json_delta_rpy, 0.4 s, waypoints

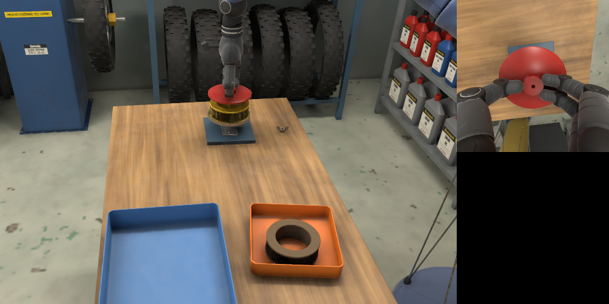R 780 -451 148, 0 0 -100, -31 -95 0, 29, tips 0 -27 158, 15 24 160, -15 23 160. Camera 1123 793 805, -22 -80 -56, -97 25 3

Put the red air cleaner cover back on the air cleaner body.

{"arm": {"position": {"x": 0.1, "y": 0.1, "z": -20.5}, "rotation": {"roll": 0.1, "pitch": 0.3, "yaw": 0.5}, "grip": 0.09, "thumb": {"thumb_x": 0.0, "thumb_y": 5.5, "thumb_z": -2.5}, "index": {"index_x": 0.0, "index_y": -5.9, "index_z": -2.3}, "middle": {"middle_x": 0.0, "middle_y": -4.9, "middle_z": -2.1}}}
